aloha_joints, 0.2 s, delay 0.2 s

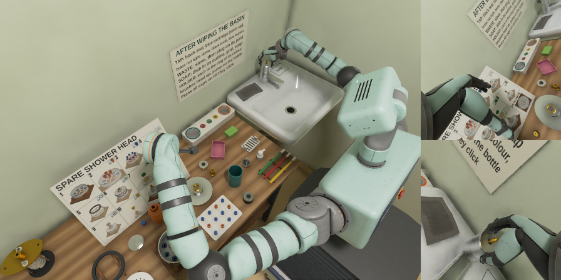R joints 71 59 -27 69 88 -87 31, 692 -359 172, 3 -2 -100, 99 17 2, 37, tips 5 15 104, 25 63 105, 11 66 105. L joints 73 99 -32 99 130 -90 32, 519 381 314, 0 0 -100, -94 34 0, 81, tips 13 10 103, 18 -89 104, 3 -90 105. Torso joints 166. Base. Camera 100 564 968, 45 -40 -80, -69 -72 -4
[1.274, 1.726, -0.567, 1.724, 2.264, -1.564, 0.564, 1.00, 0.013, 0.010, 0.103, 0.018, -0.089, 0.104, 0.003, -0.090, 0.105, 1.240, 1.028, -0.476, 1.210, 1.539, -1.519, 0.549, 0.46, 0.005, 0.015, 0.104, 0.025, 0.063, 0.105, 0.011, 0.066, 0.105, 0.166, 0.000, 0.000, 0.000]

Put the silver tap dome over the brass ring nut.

[1.282, 1.713, -0.571, 1.716, 2.258, -1.574, 0.569, 1.00, 0.013, 0.010, 0.103, 0.018, -0.089, 0.104, 0.003, -0.090, 0.105, 1.220, 1.012, -0.478, 1.189, 1.518, -1.484, 0.522, 0.23, 0.022, 0.067, 0.072, 0.017, 0.034, 0.094, 0.004, 0.035, 0.092, 0.166, 0.000, 0.000, 0.000]
